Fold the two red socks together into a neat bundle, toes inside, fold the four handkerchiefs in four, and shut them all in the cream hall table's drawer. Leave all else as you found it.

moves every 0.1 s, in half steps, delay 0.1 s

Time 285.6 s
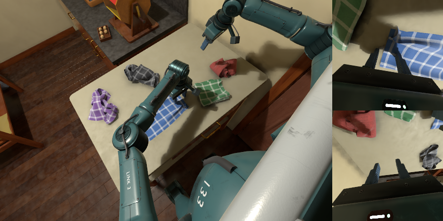C564 R532626393476594525428500431045e609590345 L501666347500600500421501438047e461609282

L500500500500500500497
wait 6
L500502500
L500506500
L500508500
L500508500500500500497
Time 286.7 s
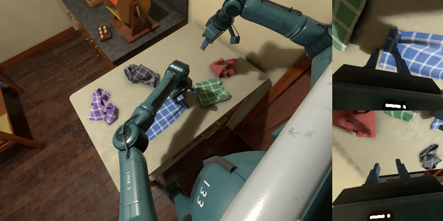C564 R532626393476594525428500431045e609590345 L501667347500600500421500438044e461609282

L499508498
L499508498500500500496
L496508498
L497508500502500499496
L496508498
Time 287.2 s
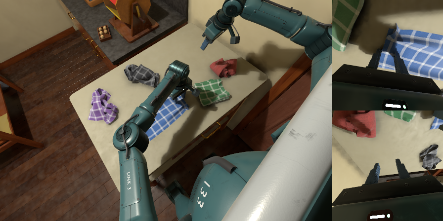C564 R532626393476594525428500431045e609591345 L500667347499600500421499438037e461609282

L498508497502500499493
L496508498
L498508497
L498508497500500500497
L495508496500500500492
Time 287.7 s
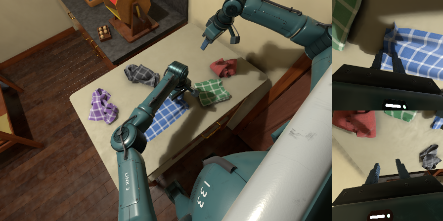C564 R532626393476594525428500431045e609591345 L499667346500600501421500438026e459609281

hold
L498508497
L495508496499498498497
L495508496499498498492
L496508498500500500500
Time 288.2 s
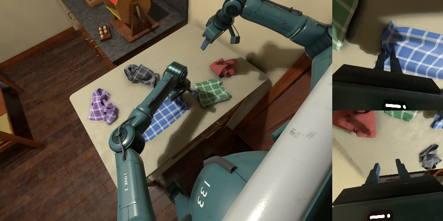C564 R532626393476594525428500431045e609590345 L499667345500600500421500438015e458610281

L498506497
L496508495500500500497
L495508496500500500496
hold
L498508497500500500495
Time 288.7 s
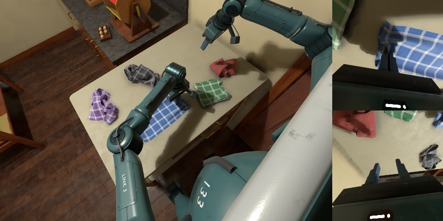C564 R531626393476594525428500431045e609590345 L497667344500600500421500438002e457610280

L495508496
L495508496
hold
hold
hold
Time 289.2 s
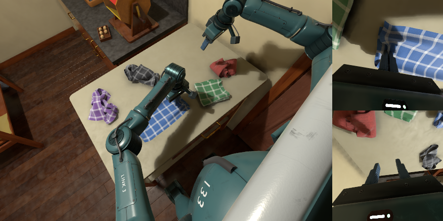C564 R532626393476594525428500431045e609590345 L497667344501600501421501438002e456610280

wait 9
L498504497498500501510
L499500498497500502515
L501496502
L506496505500500503517
L508494507
L508496507498500501514
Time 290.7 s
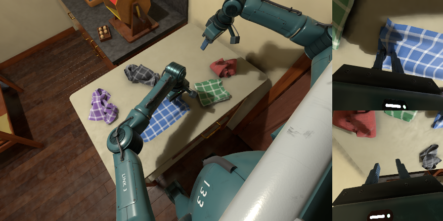C564 R532626393476594525428500431045e609591345 L497666344499600499421499438026e457610281

L508498507497500502500
L509500505497500502514
L509500505
L506500505500500503500
hold
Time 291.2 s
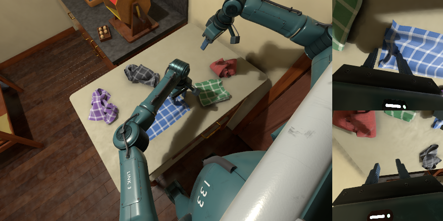C564 R532626393476594525428500431045e609590345 L500666346497600497422496438052e462608282

L501500502
hold
hold
hold
L500504500
L500508500
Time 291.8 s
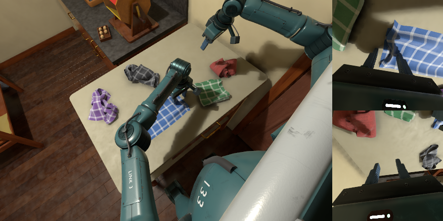C564 R532626393476594525428500431045e609590345 L500665346496600497422495438052e463608283

L500510500
L500508500
L500500500
hold
hold
hold
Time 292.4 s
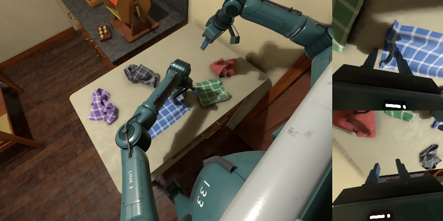C564 R532626393476594525428500431045e609591345 L500667346496600497422496438052e463609283

hold
hold
hold
L500502500
L500506500
L500510500
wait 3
L500508500
hold
hold
L499508498498500501495
L498508497
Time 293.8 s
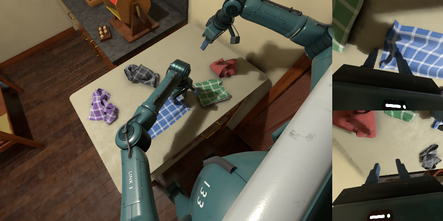C564 R532626393476594525428500431045e609591345 L500667346497600498421496438051e463609283

L494506495498500501493
L492506493
L489506493497498502494
L489506493
L491506495500500503491
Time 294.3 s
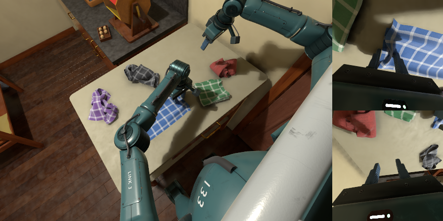C564 R532626393476594525428500431045e609591345 L500667346498600498422497438035e462609282

L491508495
L491508495498500501495
L491508495
L492508496500500500494
L492508496
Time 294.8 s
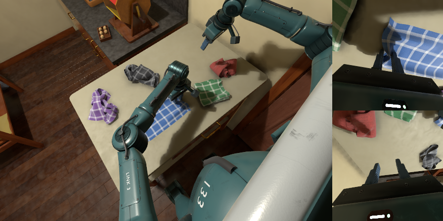C564 R532626393476594525428500431045e609590345 L498667345497600497422496438022e460609282

L495508496500500500494
L494508495
L495508496500500500497
L494508495
L494508495500500500495
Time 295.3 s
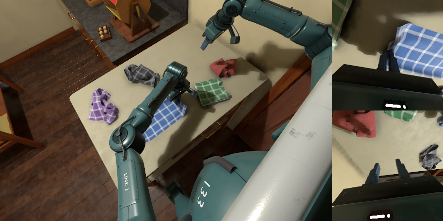C564 R532626393476594525428500431045e609590345 L497667344497600497422496438006e458610281

L492508496
L492508496
L495508496498500501500
hold
L497508500
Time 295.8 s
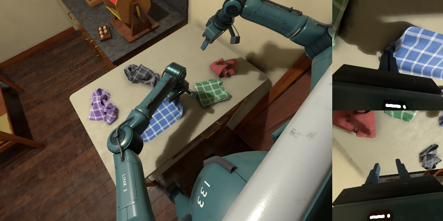C564 R532626393476594525428500431045e609590345 L496667343497600497422496438003e457610280

hold
hold
L496490498503500498500
L492470496505500496500
L489458493505500494500
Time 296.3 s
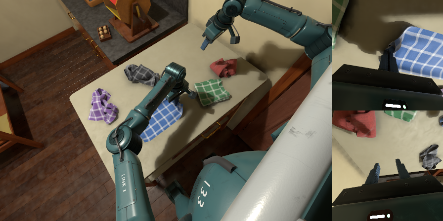C564 R532627393476594525428500431045e609591345 L495665343498600499422497438003e456610280

L489456489505500494500
L485460487505500494500
L482462486505500494500
L479466486505500494500
L476466483505500494500
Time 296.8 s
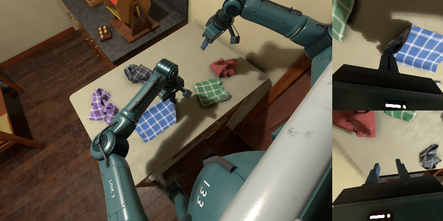C564 R532626393476594525428500431045e609590345 L491654339504600504422505438003e447608276

L474472480505500491500
L473478478507500489500
L472482476509500488500
L470482475509500488500e452502461
L469484476509500488500
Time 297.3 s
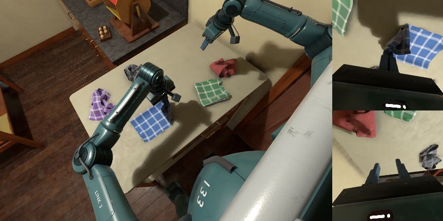C564 R532626393476594525428500431045e609590345 L484647334513599511423517439003e435608268

L469490476509500488500
L468496475510502487500
L468498475510502487500
L466498473510500487500
L469498476510500487500
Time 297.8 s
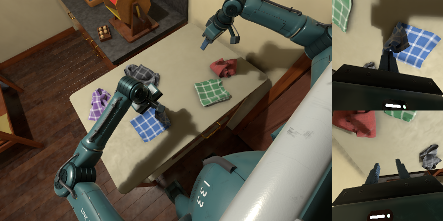C564 R531626393476594525428500431045e609591345 L475645327524595520425531441003e423611255

L481500485
L495500496502500496500
L501500502
hold
hold
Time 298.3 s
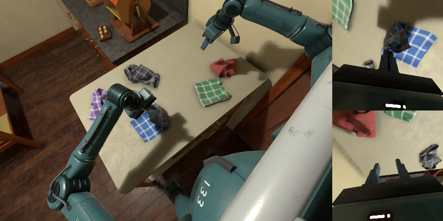C564 R532626393476594525428500431045e609591345 L472645324529593523427537443003e419614248

hold
hold
L491508492502500496500
L481516485507500492500
L475520481509500488500
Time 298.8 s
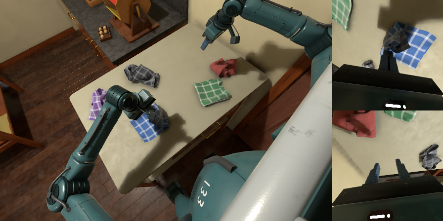C564 R532626394476594525428500431045e609591345 L471646323531592525428539443003e419614247

L475518481509500488500
L478518482508500491500
L478520482508500491500
L478520482509500488500
L479520483509500488500
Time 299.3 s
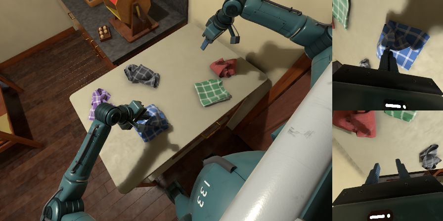C564 R532626393476594525428500431045e609591345 L464651318539586532433551447003e415619233

L481522485510502487500
L482524486510502487500
L482526486510500487500
L482526486512500486500
L483526485512500486500
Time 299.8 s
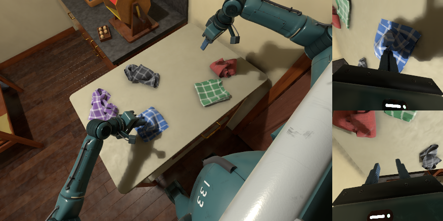C564 R532626393476594525428500431045e609591345 L459657314550577540439564452003e414624221

L485524487509500488500
L489514493505500494500
L496506498
hold
hold
